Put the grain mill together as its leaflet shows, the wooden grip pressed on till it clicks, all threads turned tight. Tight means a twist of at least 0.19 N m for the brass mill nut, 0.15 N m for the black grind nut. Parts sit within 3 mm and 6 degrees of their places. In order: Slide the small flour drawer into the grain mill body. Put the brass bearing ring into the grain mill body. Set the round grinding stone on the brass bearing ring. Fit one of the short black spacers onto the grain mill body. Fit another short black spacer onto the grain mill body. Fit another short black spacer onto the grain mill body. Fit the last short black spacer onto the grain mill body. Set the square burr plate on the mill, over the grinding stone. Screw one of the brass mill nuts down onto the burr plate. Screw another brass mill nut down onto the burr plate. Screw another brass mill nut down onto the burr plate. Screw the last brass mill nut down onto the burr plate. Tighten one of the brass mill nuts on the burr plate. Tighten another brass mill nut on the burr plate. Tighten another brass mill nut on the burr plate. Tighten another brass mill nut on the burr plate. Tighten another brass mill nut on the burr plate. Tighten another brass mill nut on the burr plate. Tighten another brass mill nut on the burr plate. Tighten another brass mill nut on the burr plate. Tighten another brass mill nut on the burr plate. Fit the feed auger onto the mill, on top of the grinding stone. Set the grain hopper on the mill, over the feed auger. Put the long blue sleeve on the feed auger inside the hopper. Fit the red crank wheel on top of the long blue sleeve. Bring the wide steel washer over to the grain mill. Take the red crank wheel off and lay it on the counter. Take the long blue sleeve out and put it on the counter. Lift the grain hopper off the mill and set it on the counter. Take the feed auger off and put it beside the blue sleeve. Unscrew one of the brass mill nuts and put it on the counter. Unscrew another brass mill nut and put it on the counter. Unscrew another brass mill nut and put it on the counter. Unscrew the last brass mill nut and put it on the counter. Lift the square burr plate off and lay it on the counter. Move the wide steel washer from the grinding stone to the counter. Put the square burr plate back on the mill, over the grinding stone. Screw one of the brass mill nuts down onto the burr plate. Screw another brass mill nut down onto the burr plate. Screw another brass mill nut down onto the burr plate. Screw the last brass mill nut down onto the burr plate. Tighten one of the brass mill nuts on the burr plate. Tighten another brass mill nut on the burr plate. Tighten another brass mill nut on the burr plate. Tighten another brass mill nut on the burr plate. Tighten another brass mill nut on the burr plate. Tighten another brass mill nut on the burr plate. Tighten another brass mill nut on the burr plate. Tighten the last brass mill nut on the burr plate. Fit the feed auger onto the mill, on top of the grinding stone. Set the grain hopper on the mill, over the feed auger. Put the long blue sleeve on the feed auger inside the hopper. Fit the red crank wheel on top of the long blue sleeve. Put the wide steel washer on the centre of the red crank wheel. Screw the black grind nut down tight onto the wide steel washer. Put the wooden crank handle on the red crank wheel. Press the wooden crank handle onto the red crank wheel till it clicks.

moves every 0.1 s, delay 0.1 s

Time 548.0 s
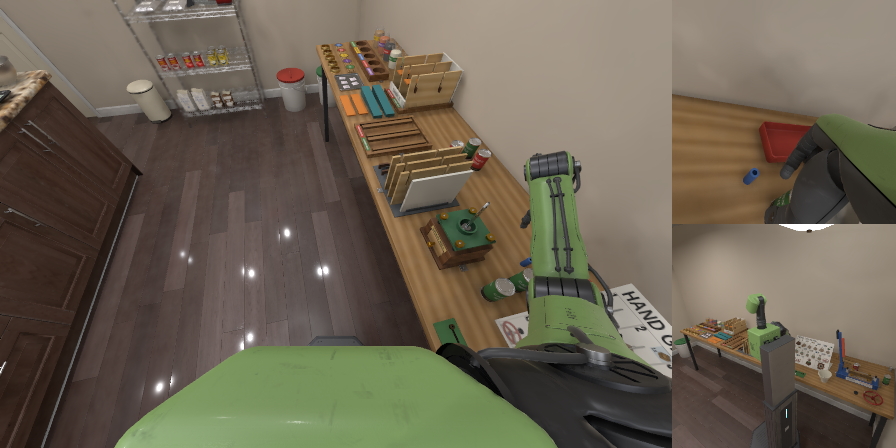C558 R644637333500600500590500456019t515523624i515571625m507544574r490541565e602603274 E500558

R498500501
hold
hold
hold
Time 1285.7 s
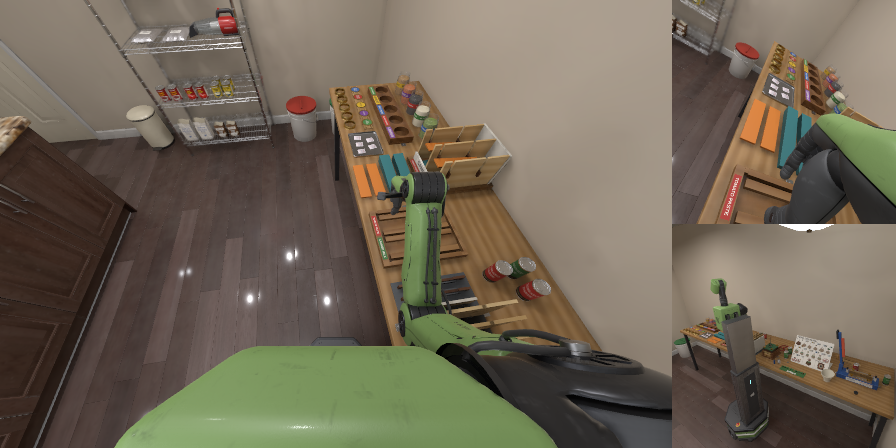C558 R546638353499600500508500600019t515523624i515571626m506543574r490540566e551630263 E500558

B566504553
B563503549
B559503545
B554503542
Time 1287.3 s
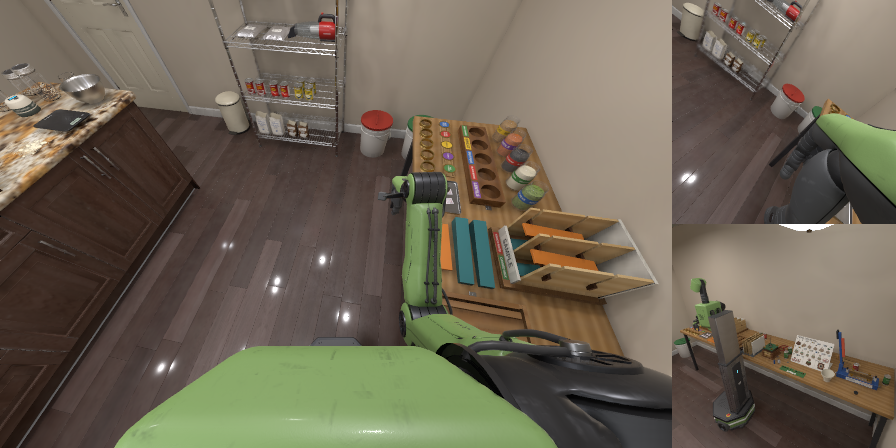C558 R547638353500600500508500600019t515523624i515571626m506543574r490540566e550630269 E500558

B500501473
B500501466
B500501460
B500501453
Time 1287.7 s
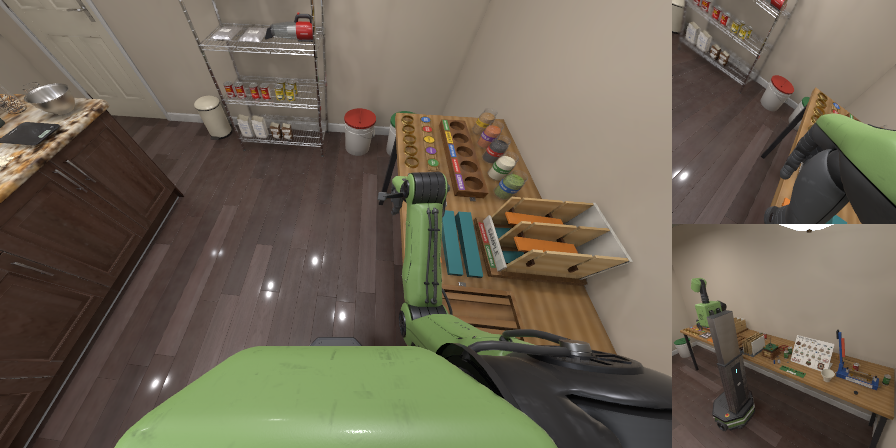C558 R547638353500600500508500600019t515523624i515571626m506543574r490540566e549630268 E500558

B500501448
R501500500500500500500 B501501443
B501501438
B501501432
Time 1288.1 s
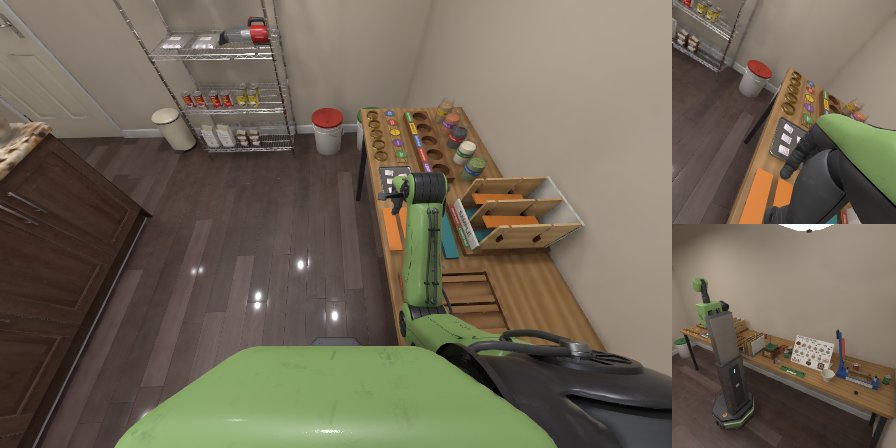C558 R547638353500600500508500600019t515523624i515571626m506543574r490540566e549630269 E500558

B500501428
B500501425
B501501423
R500500499 B501501419
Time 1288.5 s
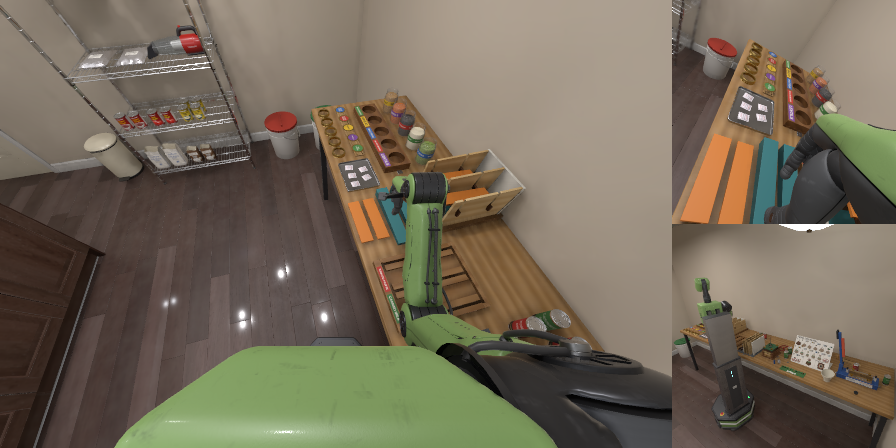C558 R547638353500600500508500600019t515523624i515571626m506543574r490540566e549630269 E500558

B501501416
B501501414
B501501414
B501501412
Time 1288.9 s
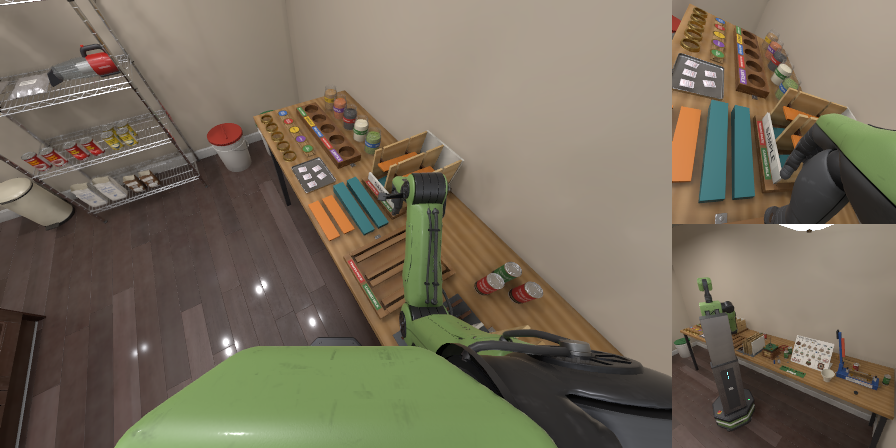C558 R547638352500600500508500600019t515523624i515571626m506543574r490540566e550630268 E500558

B501501412
B501501412
B501501412
B501501413
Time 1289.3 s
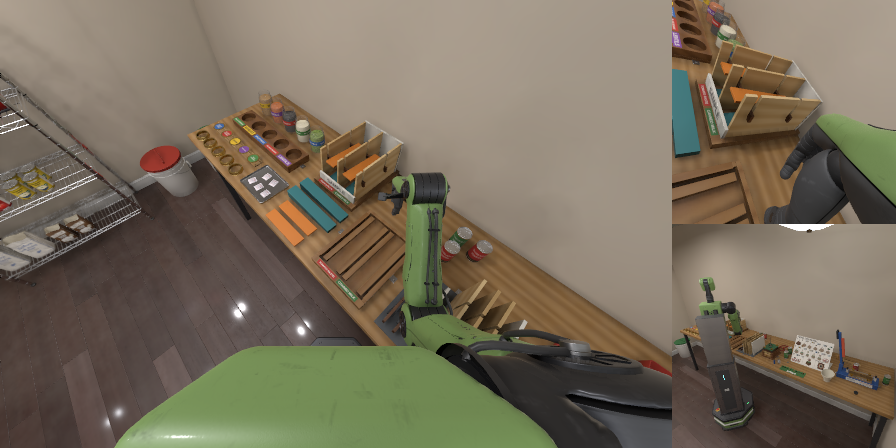C558 R547638352500600500508500600019t515523624i515571626m506543574r490540566e549630269 E500558

B501502416
B501502418
B502502421
B502502423
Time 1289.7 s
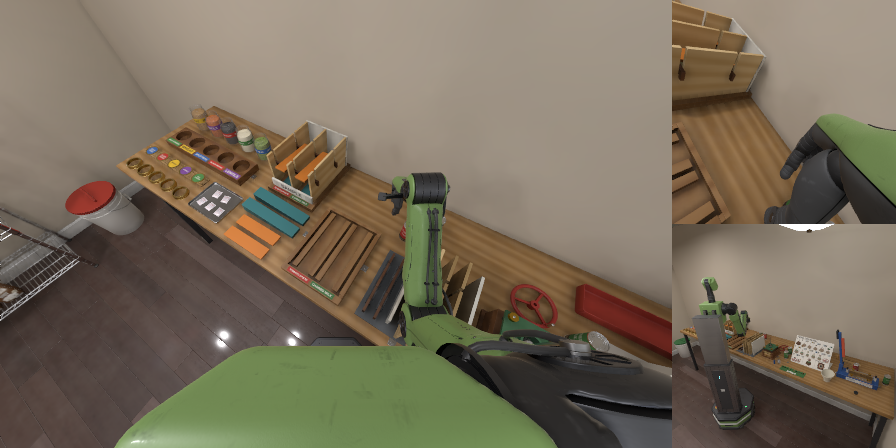C558 R547638352500600500508500600019t515523624i515571626m506543574r490540566e549630269 E500558

B501502426
B501502430
B502502437
B502502441
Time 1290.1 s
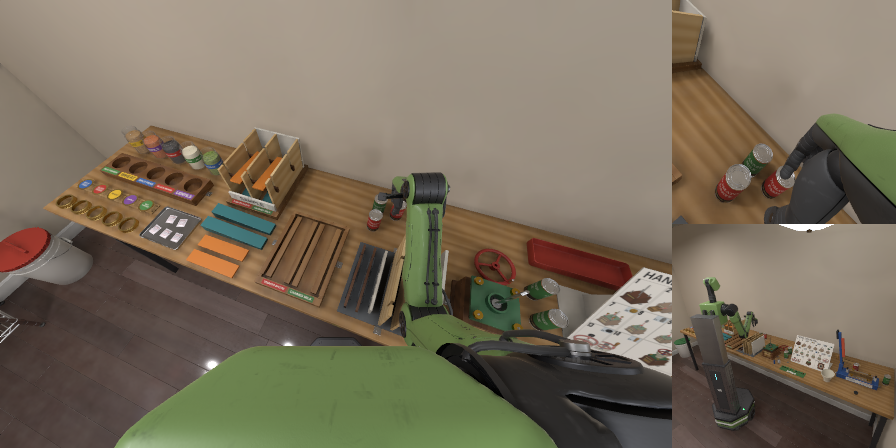C558 R547638352500600500508500600019t515523624i515571626m506543574r490540566e549630269 E500558

B502502445
B502502450
R500500500 B502502457
B501502462
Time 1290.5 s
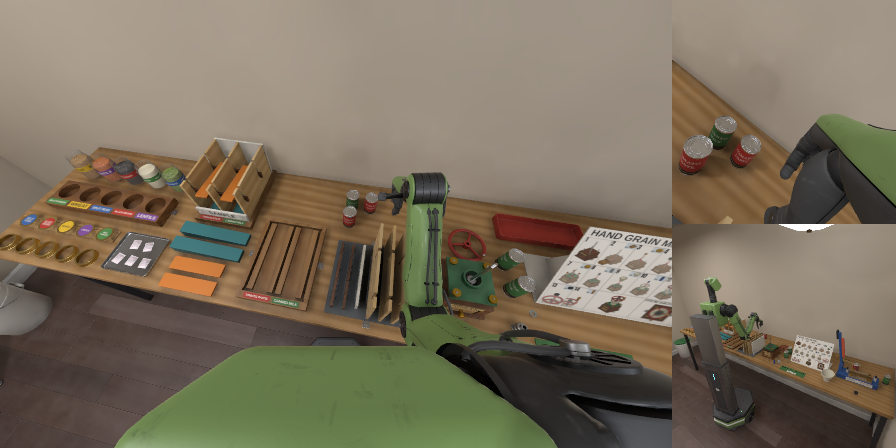C558 R547638352500600500508500600019t515523624i515571626m506543574r490540566e549630269 E500558

B501503469
B501503475
R499500501 B502503482
R499500501 B501503488
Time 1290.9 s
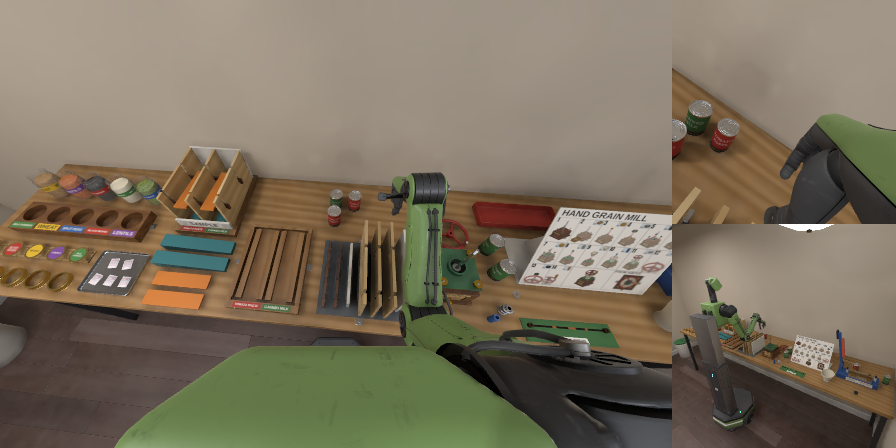C558 R547638352500600500508500600019t515523624i515571626m506543574r490540566e550630268 E500558

hold
hold
hold
R512508494500499496500 B500500500
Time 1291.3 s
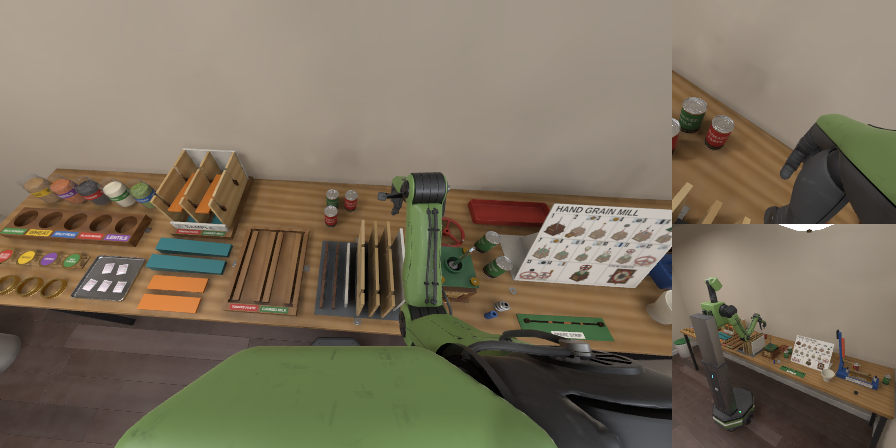C558 R546638353500600500508500600019t515523624i515571626m506543574r490540566e550630268 E500558

R526516489500499492500
R535521483501498489500
R539521480501496487500
R541521478501495485500
